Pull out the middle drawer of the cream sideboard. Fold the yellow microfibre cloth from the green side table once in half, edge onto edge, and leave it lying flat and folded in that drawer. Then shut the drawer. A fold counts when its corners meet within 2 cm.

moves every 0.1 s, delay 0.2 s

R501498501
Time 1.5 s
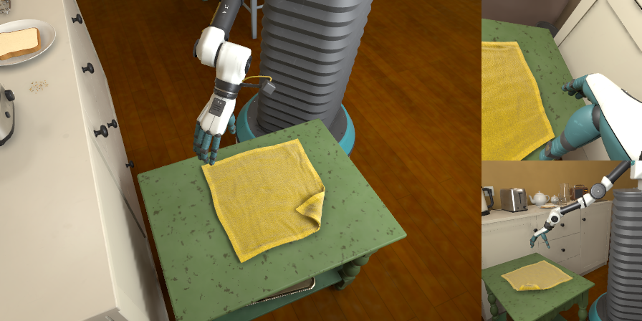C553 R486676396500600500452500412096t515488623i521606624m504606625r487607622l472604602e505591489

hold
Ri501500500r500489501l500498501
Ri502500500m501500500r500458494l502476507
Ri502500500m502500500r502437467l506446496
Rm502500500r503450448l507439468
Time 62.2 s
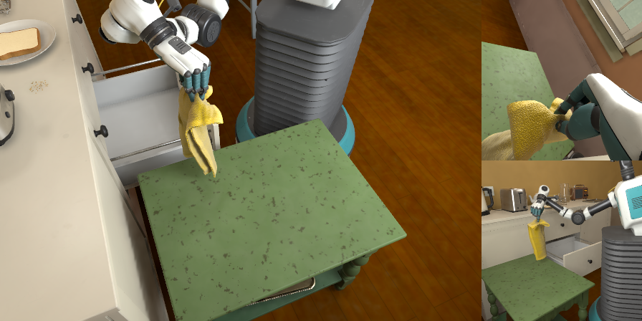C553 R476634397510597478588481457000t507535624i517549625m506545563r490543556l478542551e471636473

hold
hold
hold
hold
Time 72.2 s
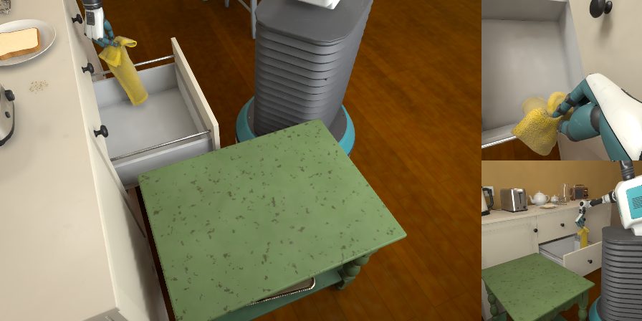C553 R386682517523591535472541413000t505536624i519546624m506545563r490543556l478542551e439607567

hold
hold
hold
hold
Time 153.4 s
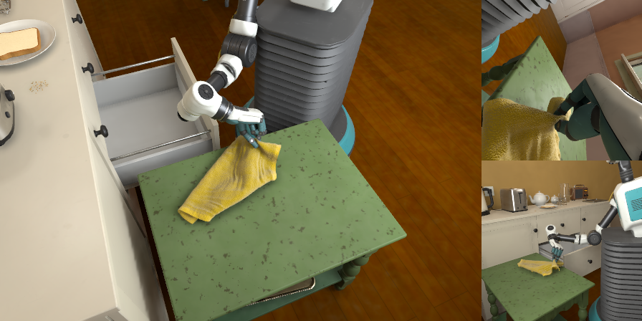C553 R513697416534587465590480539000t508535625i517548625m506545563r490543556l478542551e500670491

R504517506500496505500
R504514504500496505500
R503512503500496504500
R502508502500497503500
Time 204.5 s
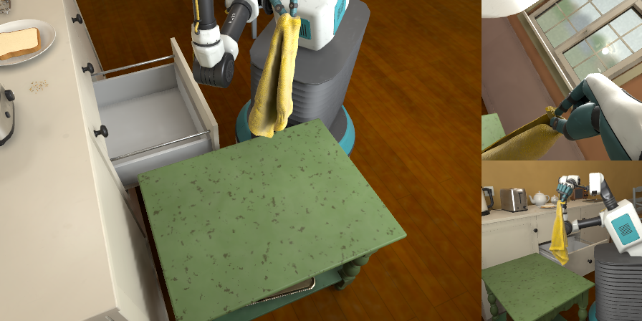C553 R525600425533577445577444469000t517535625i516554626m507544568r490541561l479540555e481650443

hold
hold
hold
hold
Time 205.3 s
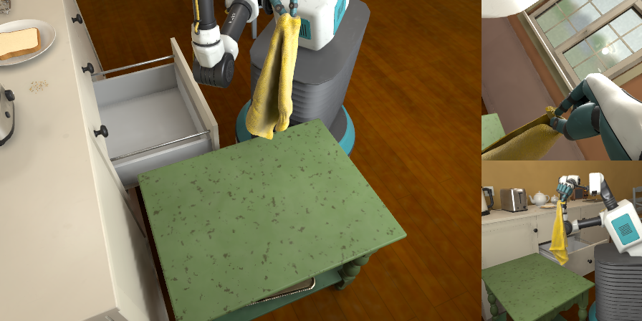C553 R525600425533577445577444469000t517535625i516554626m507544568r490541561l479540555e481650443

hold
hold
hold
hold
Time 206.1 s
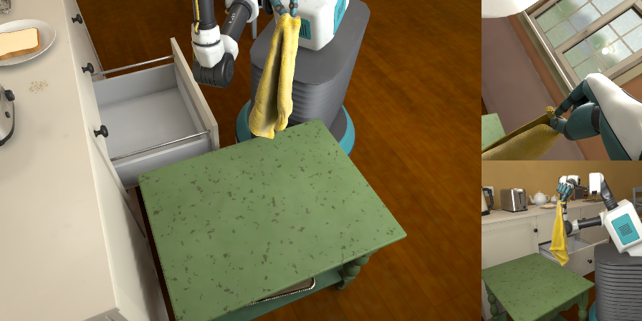C553 R525600425533577445577444469000t517535625i516554626m507544568r490541561l479540555e481650443

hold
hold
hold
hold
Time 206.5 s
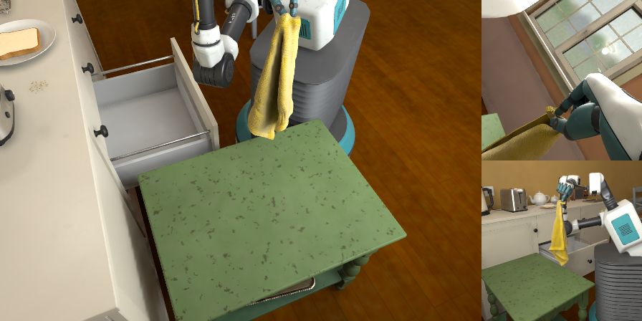C553 R525600425533577445577444469000t517535625i516554626m507544568r490541561l479540555e481650443

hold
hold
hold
R500499504499500501500
R498499508498499503500
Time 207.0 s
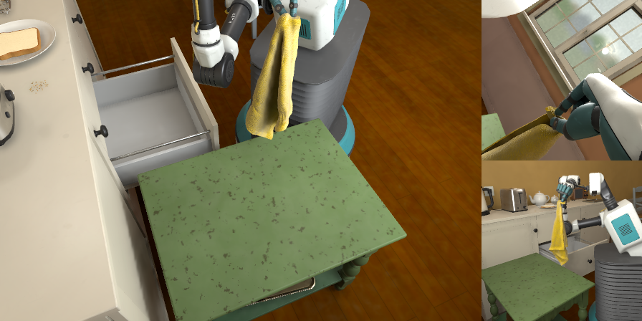C553 R525600425533577445577444469000t517535625i516554626m507544568r490541561l479540555e481650443

R493500514496498505500
R489502520495498507500
R486505527495497508500
R484509530496496509500
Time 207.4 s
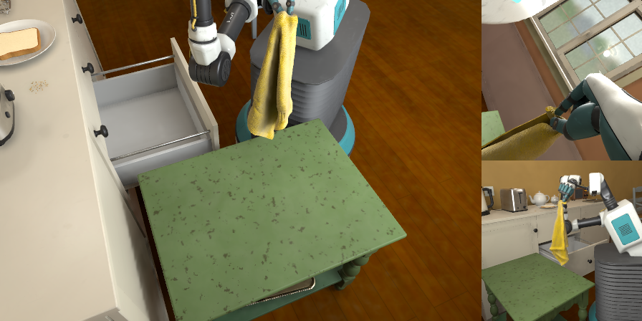C553 R522600429530576442580447472000t517535625i516554626m507544568r490541561l479540555e476649445

R484515530497495509500
R484520526499495509500
R488524517502496505500
R492524506505497502500
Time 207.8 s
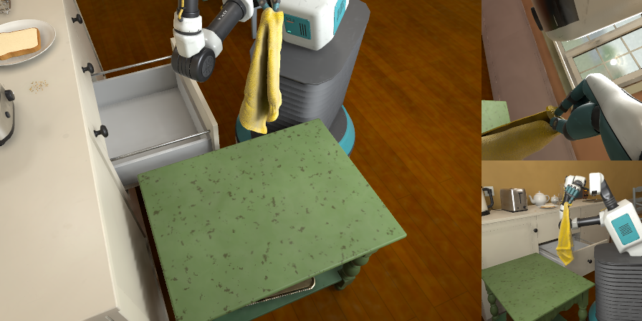C553 R515606440525576440587456479000t517535625i516553626m507544568r490541561l479540555e465649451

R496524494507498498500
R498520485508500495500
R500516475508502492500
R501511468507504492500
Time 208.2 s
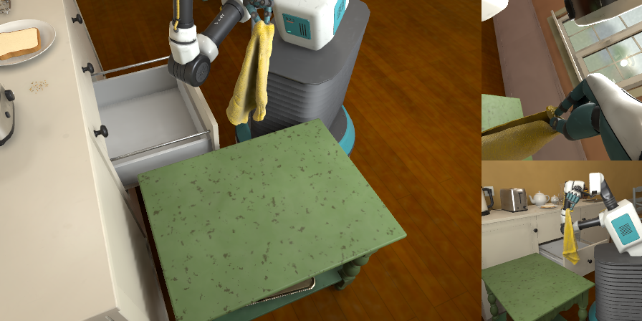C553 R513616440527580447587456478000t517535625i516553626m507544568r490541561l479540555e464660455

R501508464506506492500
R500507463506507493500
R498508464506508495500
R497509464506509497500
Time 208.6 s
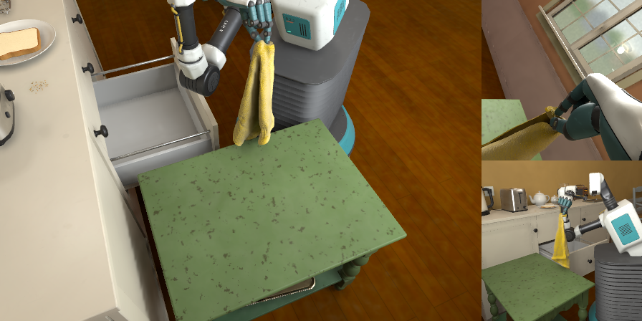C553 R513620426533582453580450468000t517535625i516553626m507544568r490541561l479540555e471668454

R495510466505510499500
R493512467506510500500
R491514469506509501500
R491514472506509502500
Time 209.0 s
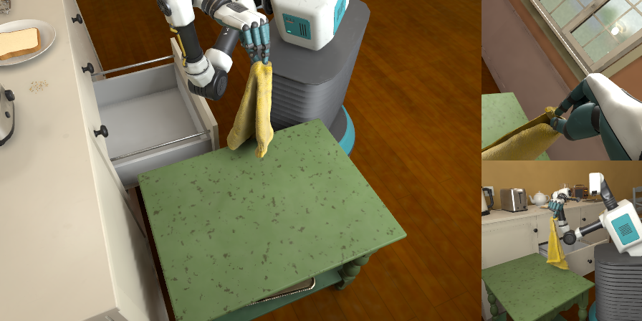C553 R510625413529585456574451454000t516535625i516553626m507544568r490541561l479540555e476671453

R492512477505508503500
R493509483504506503500
R495506488503504502500
R497503493502503502500
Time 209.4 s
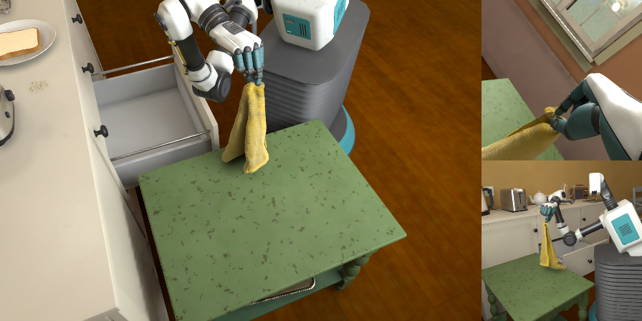C553 R506631403523589460570457444000t516535625i516553626m507544568r490541561l479540555e478672453

R499501497
hold
hold
hold
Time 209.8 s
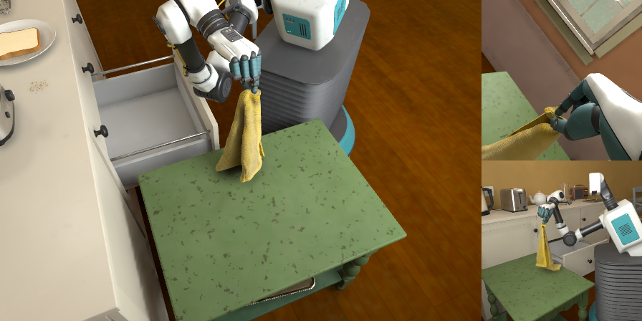C553 R505632401520590461569459441000t516535625i516553626m507544568r490541561l479540555e479672453

hold
hold
hold
hold
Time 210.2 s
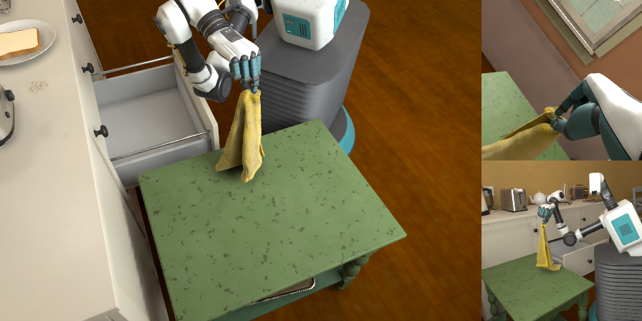C553 R505632401520590461569459441000t516535625i516553626m507544568r490541561l479540555e479672453

hold
hold
hold
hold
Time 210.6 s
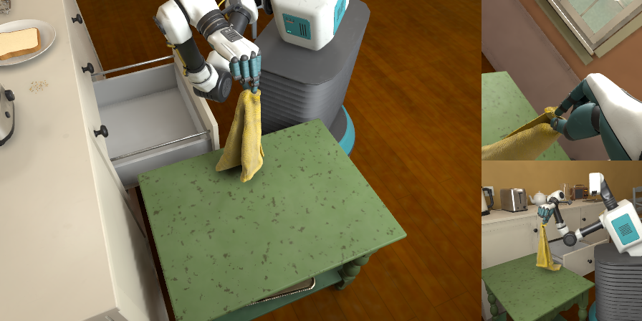C553 R505632401520590461569459441000t516535625i516553626m507544568r490541561l479540555e479672453

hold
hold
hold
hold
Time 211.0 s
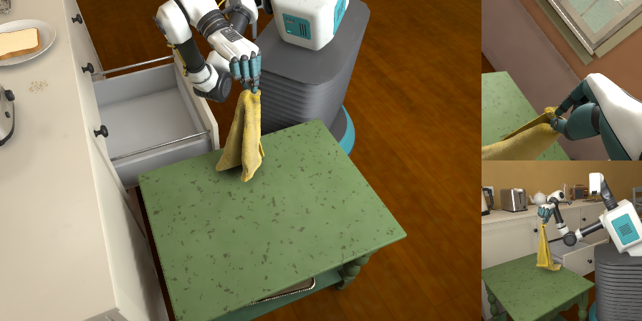C553 R505632401520590461569459441000t516535625i516553626m507544568r490541561l479540555e479672453

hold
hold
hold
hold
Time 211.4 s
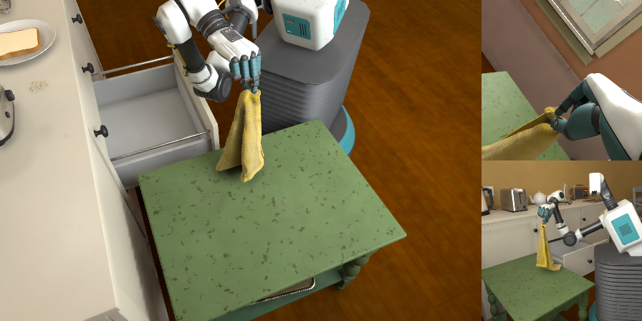C553 R505632401520590461569459441000t516535625i516553626m507544568r490541561l479540555e479672453

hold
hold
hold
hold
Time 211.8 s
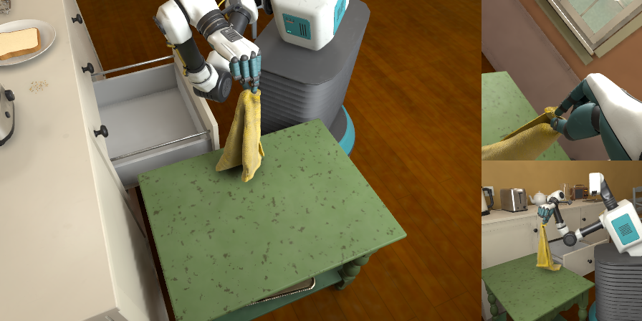C553 R505632401520590461569459441000t516535625i516553626m507544568r490541561l479540555e479672453

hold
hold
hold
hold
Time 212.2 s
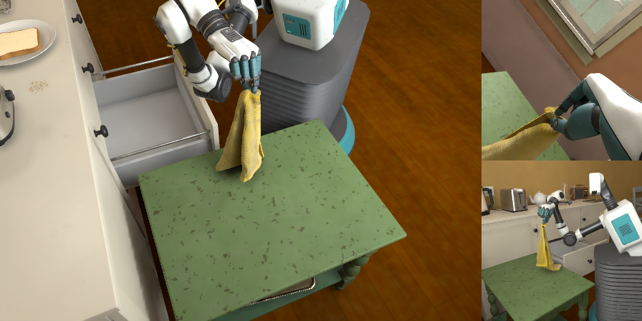C553 R505632401520590461569459441000t516535625i516553626m507544568r490541561l479540555e479672453

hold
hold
R499500498
R496503496500501500500
R492507493501502501500
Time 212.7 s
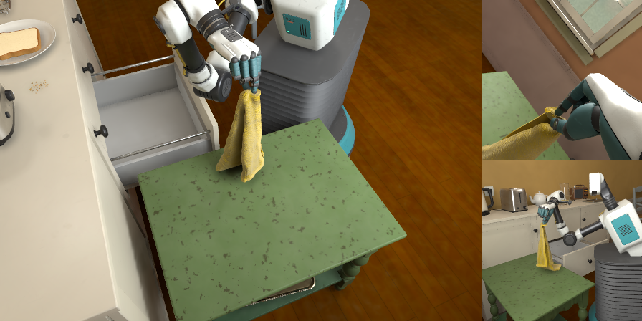C553 R505632401520590461569459441000t516535625i516553626m507544568r490541561l479540555e479672453

R488511491502502501500
R484515487503503501500
R481518484503503501500
R479521481503504501500
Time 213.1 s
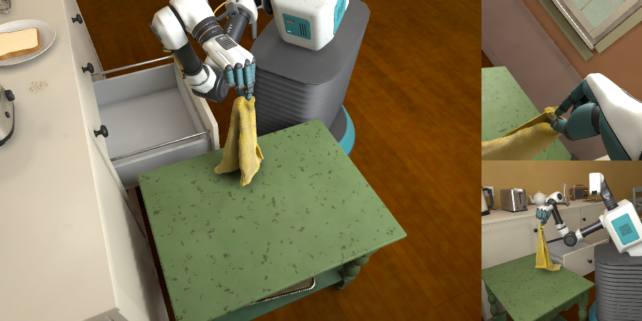C553 R500637398519591463568461438000t516534625i516553626m507544568r490541561l479540555e476673455

R478523479504504501500
R479525478504504500500
R481525477503504499500
R483526476503505499500
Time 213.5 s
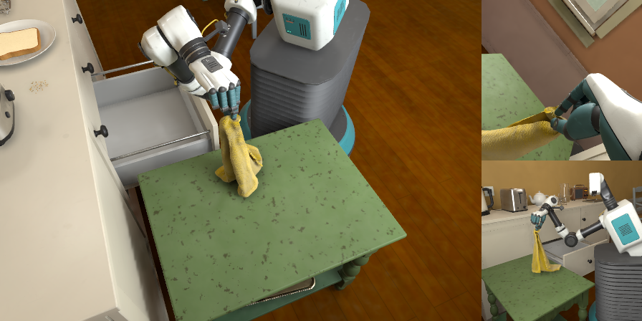C553 R491646390516593467565465433000t516534625i516553626m507544568r490541561l479540555e474676458

R484526475503506499500
R486526475502506498500
R486527474502506498500
R488527474501506498500i501492498
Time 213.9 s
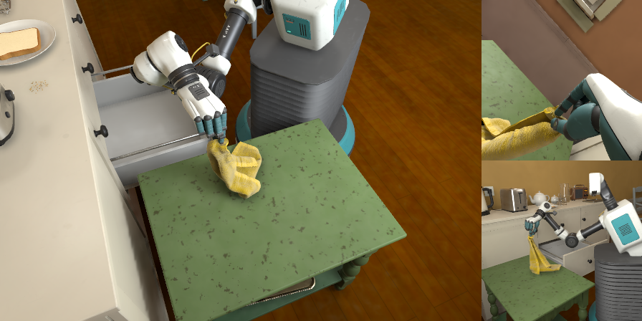C553 R485657380516594470559466427000t515534625i516553626m507544568r490541561l479540555e473678459

R489527473501506498500
R491527473501506498500
R491527473501506498500
R492526472501507498500
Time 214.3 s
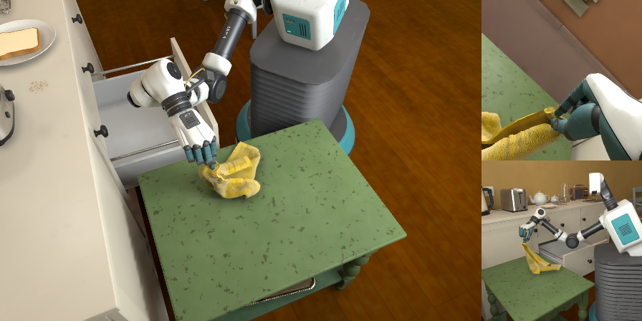C553 R480668369517594470552466422000t515534625i516552626m507544568r490541561l479540555e474678459

R492526472500507498500
R493526472500508499500
R493527473500508499500
R494526473500508499500
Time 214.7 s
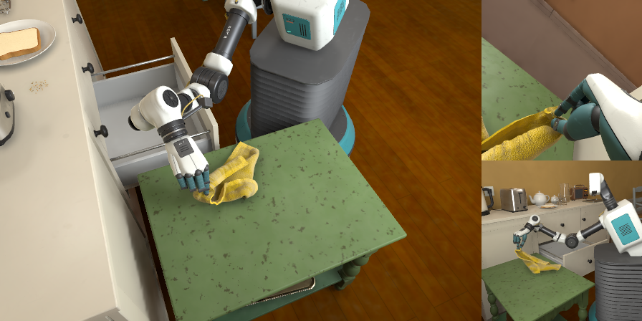C553 R476679358517594470544466417000t515534625i516552626m507544568r490541561l479540555e476677458

R495525474499508499500
R496523475499508500500
R496522477499508500500
R496522478500508501500
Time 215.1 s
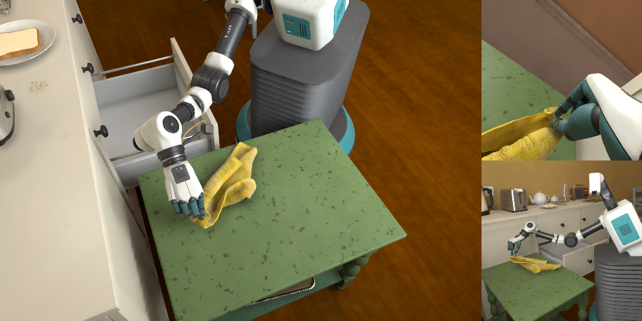C553 R474690348516594468535465413000t514534625i516552626m507544568r490541561l479540555e477674455

R497521480500508501500
R498519481500508501500
R497518483499507501500
R498516486500506502500
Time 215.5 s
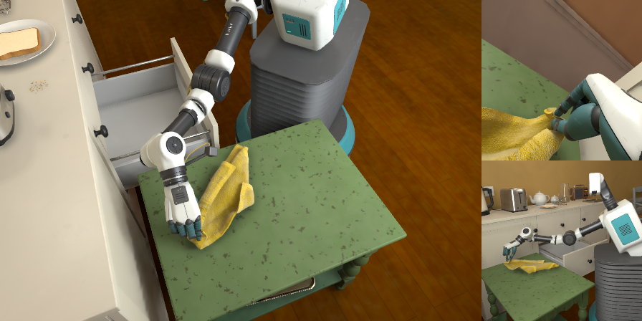C553 R472699339512594467526465410000t514534625i516552626m507544568r490541561l479540555e478669452

R499513488500505502500
R500508492500504502500
R500504496499503501500
R500501500499502501500
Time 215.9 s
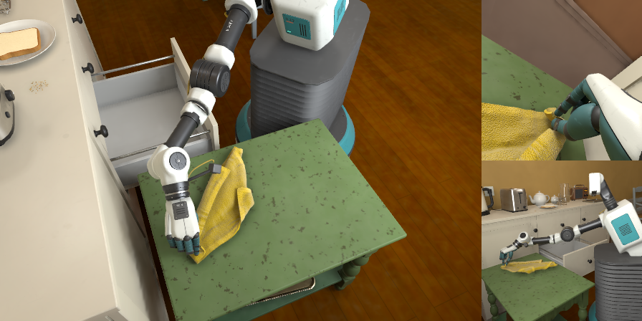C553 R471705334508594467520466408000t514534625i516552626m507544568r490541561l479540555e478660447

hold
hold
hold
hold
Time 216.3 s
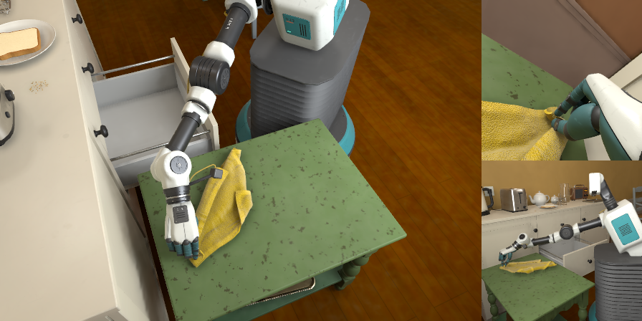C553 R470706333507594466519465408000t514534625i516552626m507544568r490541561l479540555e478659447

hold
Rt501508498i501493498
Rt501503499i500499500m500500501r500500501
Rt501494499i499511500m500500504r500500502l500500502
Rt501488499i499519500m500500505
Rt501487500i499522500m500500504r500500502
Rt500492500i499512499r500500502l500500502
Rr500500502
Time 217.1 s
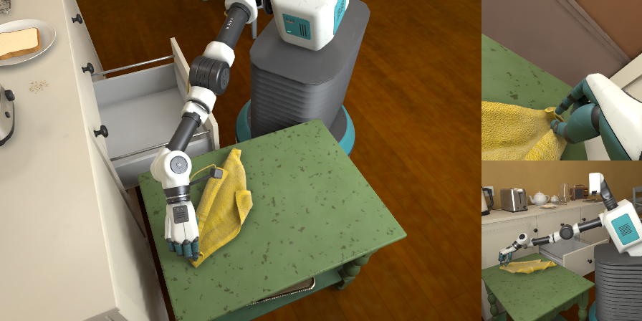C553 R470706333507594466519465408013t515527624i516565626m507544573r490541563l478540557e478659447

Rr500500502
Rl501499501
Rr500499501
hold
hold
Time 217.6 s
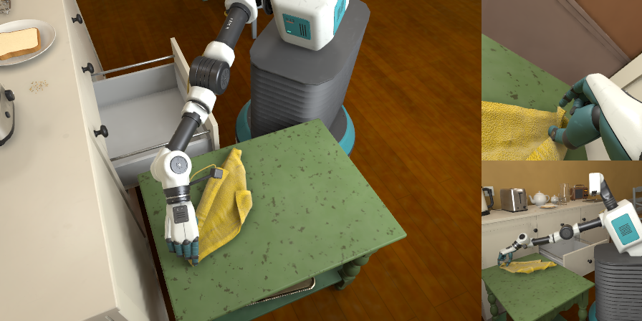C553 R470706333507594466519465408022t515522624i515572625m507544574r490540566l479539560e478659447

hold
R503494504
R503490505500499500500
R503485508501498499500
R503481511501497499500
R504476517502496500500
R506474523504495501500
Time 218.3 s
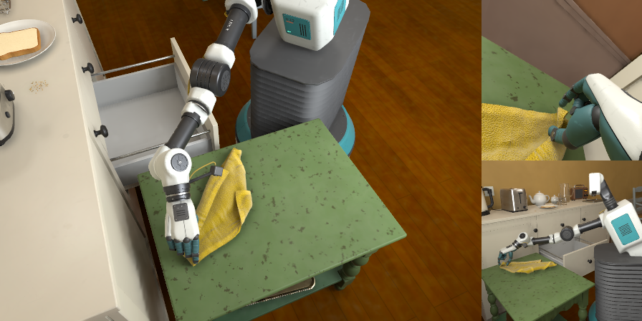C553 R471703334508594467520466408022t515521624i515572625m507544574r490540566l479539560e478663449

R507472530506494501500
R509473536508494501500
R510475543510493502500
R511477547512493503500
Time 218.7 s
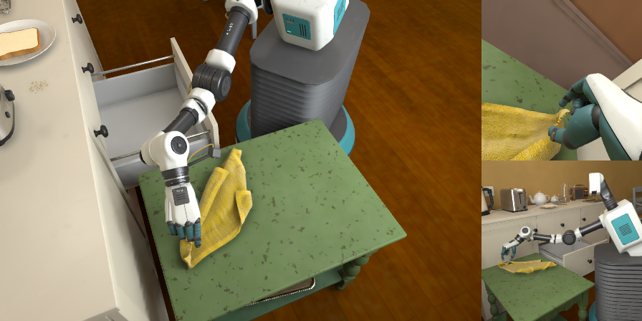C553 R473693343509596472526471408022t515521624i515572625m507544574r490540566l479539560e478672453

R511479551514494504500
R512481551514495504500
R511483548513496504500
R510486543512497504500
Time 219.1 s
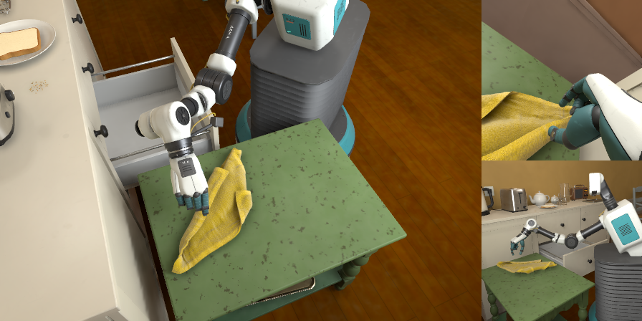C553 R476686362506599488534487407022t515521624i515572625m507544574r490540566l479539560e479678457

R508489535510498503500
R507491526508498502500
R505493517
R503495510503499501500
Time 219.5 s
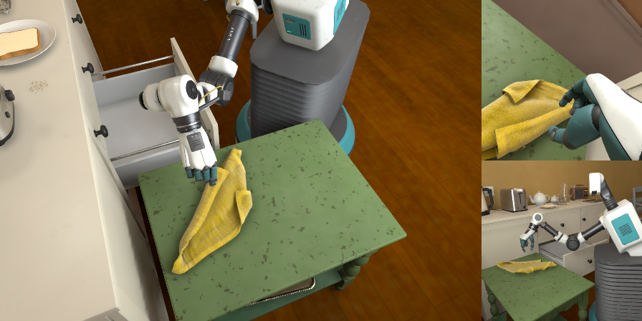C553 R479681378501600502537501407022t515521624i515572625m507544574r490540566l479539560e480681458

R502497505
hold
hold
hold
